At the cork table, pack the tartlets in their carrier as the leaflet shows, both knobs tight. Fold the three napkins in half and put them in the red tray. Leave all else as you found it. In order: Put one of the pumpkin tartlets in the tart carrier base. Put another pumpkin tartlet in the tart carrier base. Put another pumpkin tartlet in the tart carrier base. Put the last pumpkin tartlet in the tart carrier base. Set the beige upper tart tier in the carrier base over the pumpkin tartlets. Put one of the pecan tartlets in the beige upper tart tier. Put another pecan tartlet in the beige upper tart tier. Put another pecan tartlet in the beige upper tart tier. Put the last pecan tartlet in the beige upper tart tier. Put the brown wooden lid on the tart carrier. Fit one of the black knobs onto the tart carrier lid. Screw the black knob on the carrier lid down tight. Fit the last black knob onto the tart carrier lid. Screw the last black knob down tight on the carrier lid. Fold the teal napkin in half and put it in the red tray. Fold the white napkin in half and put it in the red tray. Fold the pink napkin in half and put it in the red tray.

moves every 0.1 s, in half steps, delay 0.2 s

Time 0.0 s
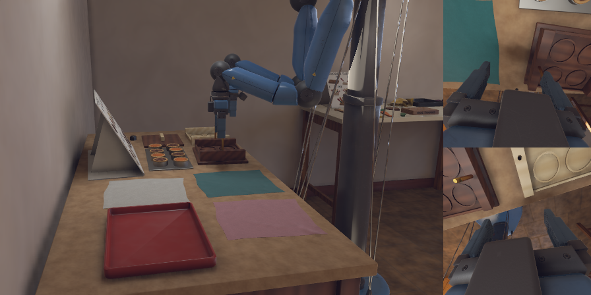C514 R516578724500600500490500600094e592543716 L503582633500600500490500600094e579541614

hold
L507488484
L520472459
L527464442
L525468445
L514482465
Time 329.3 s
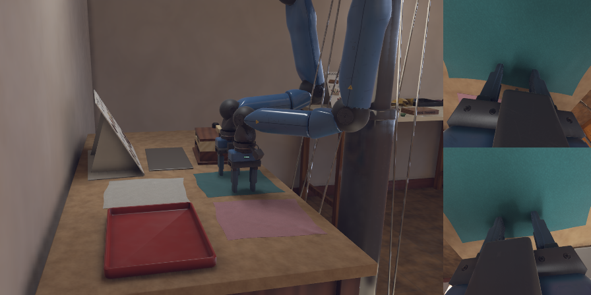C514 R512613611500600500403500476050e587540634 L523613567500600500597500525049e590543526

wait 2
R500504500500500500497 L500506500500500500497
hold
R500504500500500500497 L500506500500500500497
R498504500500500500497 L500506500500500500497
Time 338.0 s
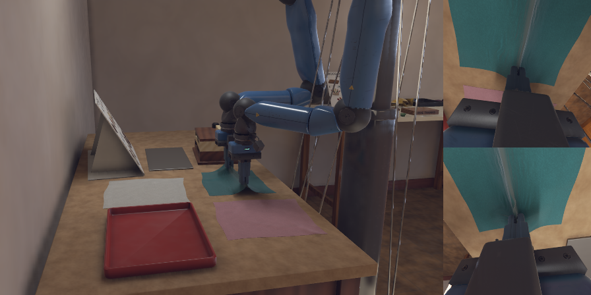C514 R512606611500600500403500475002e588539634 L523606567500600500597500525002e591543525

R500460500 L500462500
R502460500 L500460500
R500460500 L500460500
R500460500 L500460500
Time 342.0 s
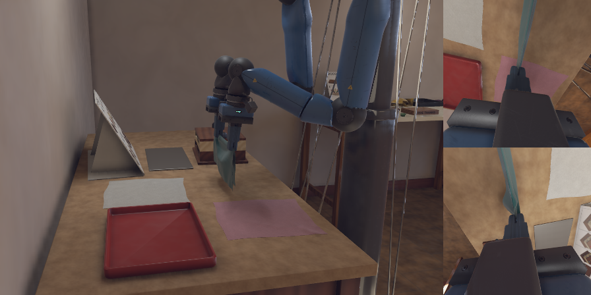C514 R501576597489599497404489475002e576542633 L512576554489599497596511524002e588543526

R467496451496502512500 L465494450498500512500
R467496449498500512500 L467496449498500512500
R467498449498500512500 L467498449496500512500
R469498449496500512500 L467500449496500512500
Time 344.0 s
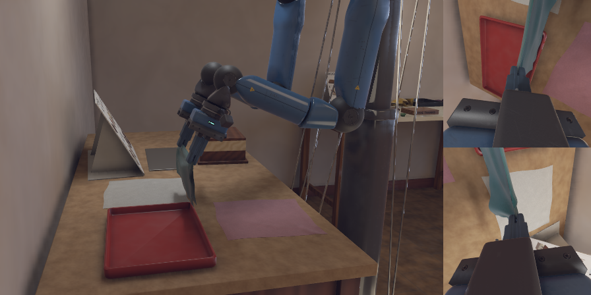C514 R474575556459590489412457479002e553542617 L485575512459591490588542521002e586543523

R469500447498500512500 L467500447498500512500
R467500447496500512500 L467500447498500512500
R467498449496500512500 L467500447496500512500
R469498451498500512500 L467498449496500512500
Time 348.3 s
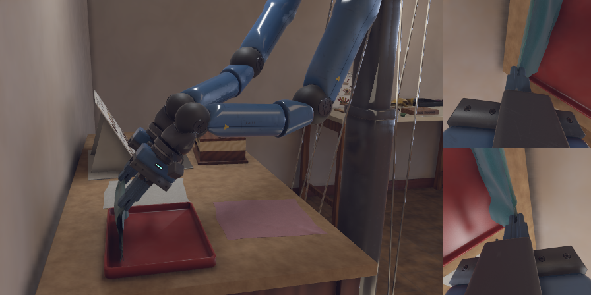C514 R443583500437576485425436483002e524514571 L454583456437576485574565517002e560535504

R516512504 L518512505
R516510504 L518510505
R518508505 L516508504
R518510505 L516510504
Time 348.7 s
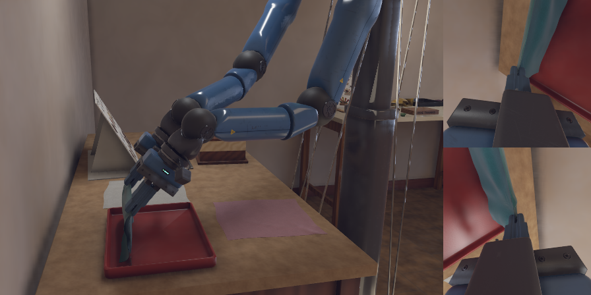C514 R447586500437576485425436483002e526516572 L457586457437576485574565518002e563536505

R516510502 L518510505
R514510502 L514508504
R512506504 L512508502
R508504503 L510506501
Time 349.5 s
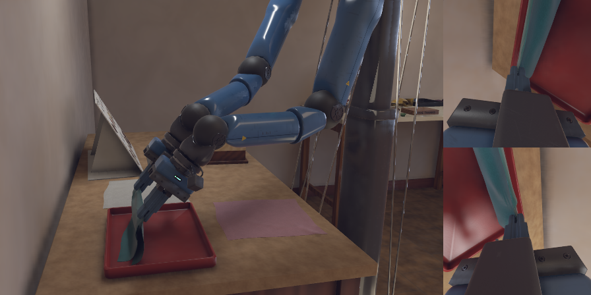C514 R452590501437576485426435483002e530520575 L463590458437576485574565517002e568538508

hold
R502502502502498500500 L502502500
R506504503 L506504503
R508506503 L508506503
R510506503 L510506501
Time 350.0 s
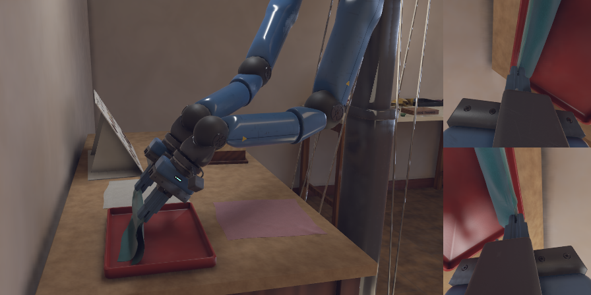C514 R453590502437577485426436482002e530520575 L463590458437576485574565517002e568538508

R512510502 L512510502
R514512502 L514512504
R516514504 L516516504
R518514505 L518516505
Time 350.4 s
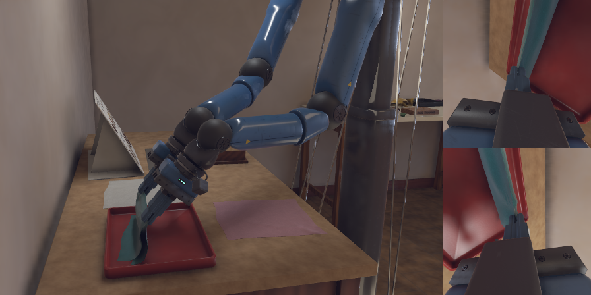C514 R455592502437577485426436482002e531521575 L465592459437576485574565517002e570539508

R518516505 L518516505
R518516505 L518516505
R518516505 L518516505
R518516505 L518516505
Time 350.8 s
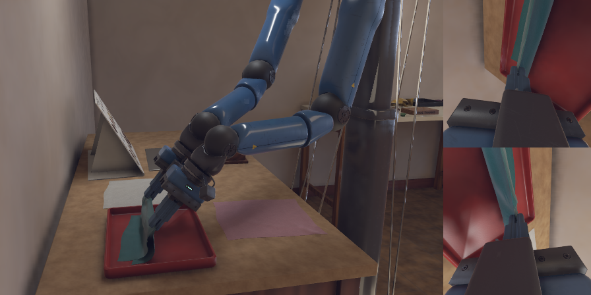C514 R459596503437577485426436482002e533523577 L469596460437576485574565518002e573540510

R518516505 L518516505
R518516505 L518516505
R516516504 L518516505
R516516504 L518516505
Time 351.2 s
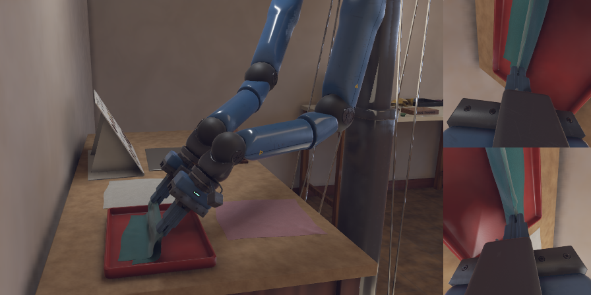C514 R462599504437577485426436482002e535524578 L472599460437576485574565517002e576541511

R518516505 L518516503
R519516505 L518516503
R518516505 L518516505
R518516505 L518516505
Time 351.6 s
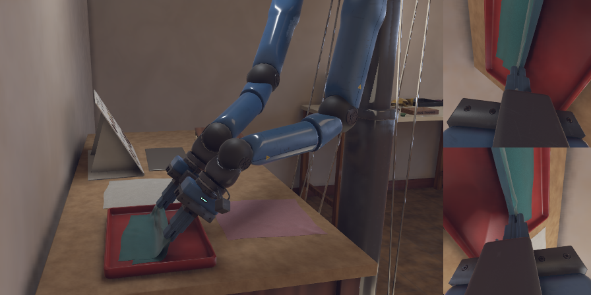C514 R466603505437577485426436482002e537526578 L476603461437576485574565517002e578541513

R516516504 L516514504
R514514504 L514514504
R512510502 L512512504
R510508501 L510508501
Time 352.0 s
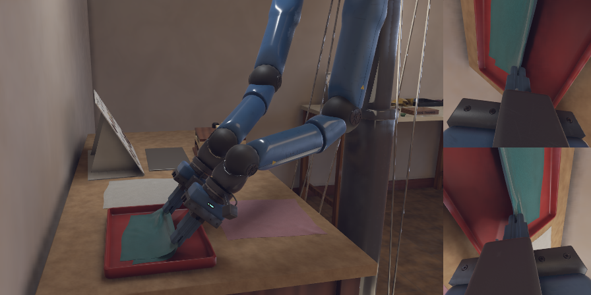C514 R470607506437576485426436482002e538526579 L480606462437576485574565517002e581542514

R508506503 L508506501
R506504503 L506504501
R504502501
L500500500
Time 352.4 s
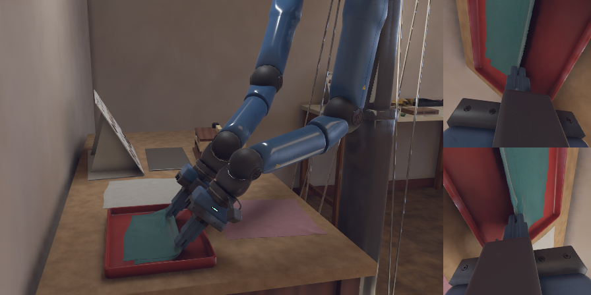C514 R471608506437576485426436482002e539527579 L482609463437576485574565517002e582542515

hold
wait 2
L500496500500498500520
L500494500
L502494502
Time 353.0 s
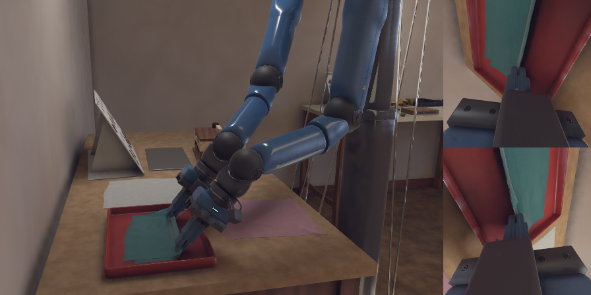C514 R472609506437577485426436482002e540527579 L482609463437576485574565517002e582542515

L502494500
L500496500
hold
hold
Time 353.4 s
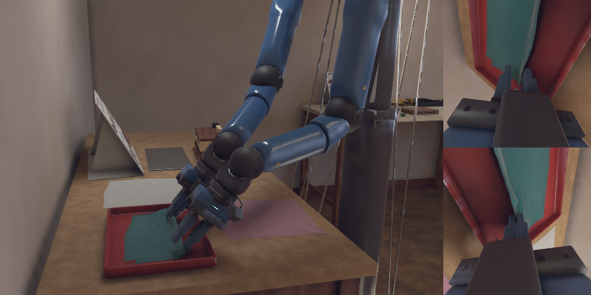C514 R472609506437577485426436482002e540527579 L482608463437576485574565518022e583542515

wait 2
L504494501
L508486501
L512480504
L514478504
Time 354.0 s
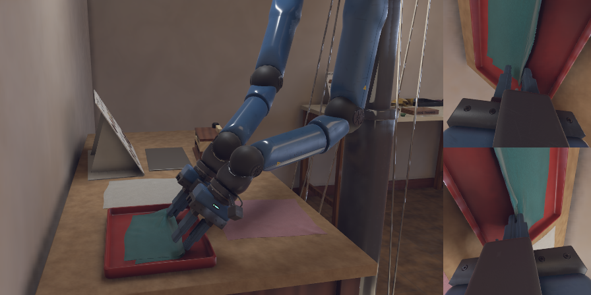C514 R472609506437577485426436482002e540527579 L483607463437576485574565518022e583542516

L510476503
L506474501
L502478500
L500484500
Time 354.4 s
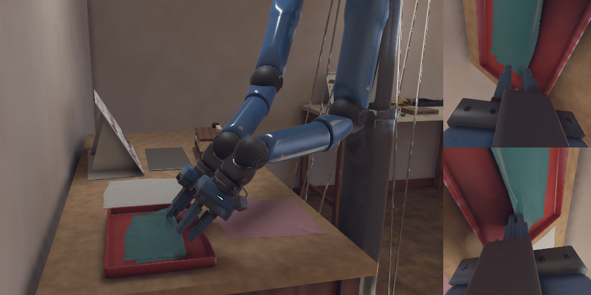C514 R472609506437577485426436482002e540527579 L485601463437576485574565518022e586543517

L500490500
hold
hold
hold
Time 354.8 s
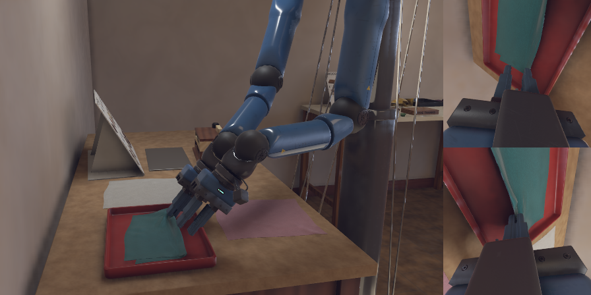C514 R472609506437577485426436482002e540527579 L485598463437576485574565518022e587543518

L494504501500500500478
L486510500
L478514497
L472516496500502500500
L468518495
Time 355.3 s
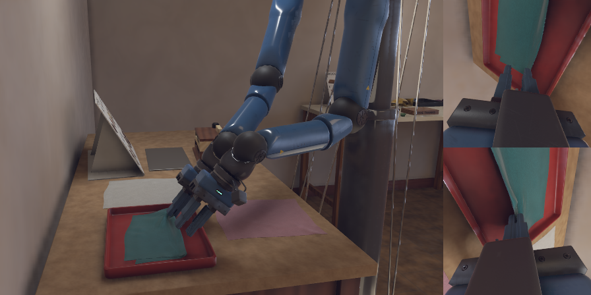C514 R472609506437576485426436482002e540527579 L484599463437576485574565518022e586543517

L470520498
L476522499
L482524497
L490524499
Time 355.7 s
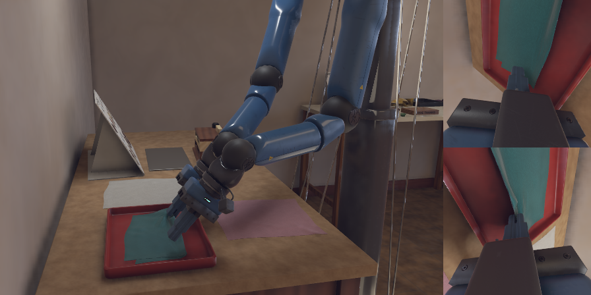C514 R472609506437577485426436482002e540527579 L477604462437576485574565517000e580542514

L496518499
L500510502
hold
L502500500500500498500
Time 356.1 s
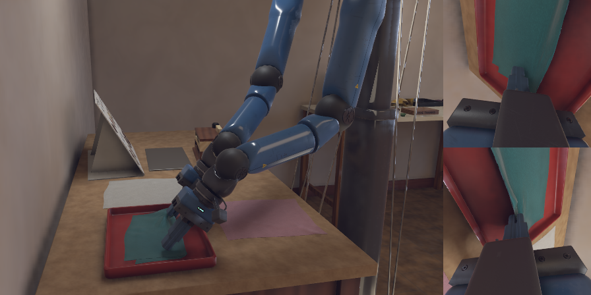C514 R472609506437577485426436482002e540527579 L474609462437576485574565518000e576541512

hold
hold
hold
L500500500
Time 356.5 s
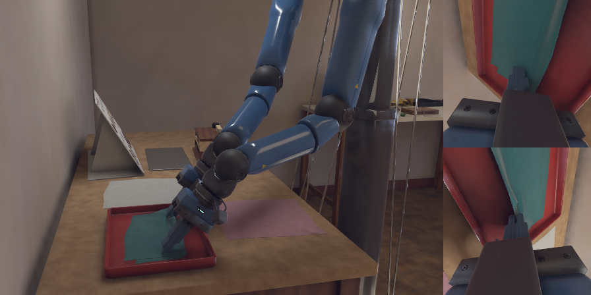C514 R472609506437577485426436482002e540527579 L474609462438577485575564518000e576541512

L500502500
L500504500
hold
L500502500
L500502500
hold
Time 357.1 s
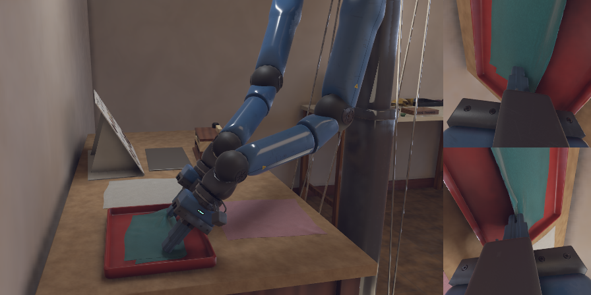C514 R472609506437577485426436482002e540527579 L474610462438577485575564518000e576541511

L500502502
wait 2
L502502500
L504502501
L508504499
L510504499
L510504499
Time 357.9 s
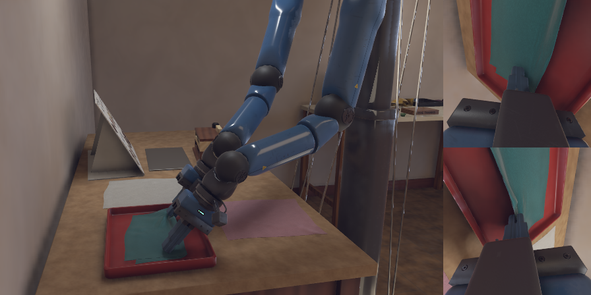C514 R472609506437577485426436482002e540527579 L475610462437577485575564517000e576541511

L510504499
L512504500
L512504500
L512506500
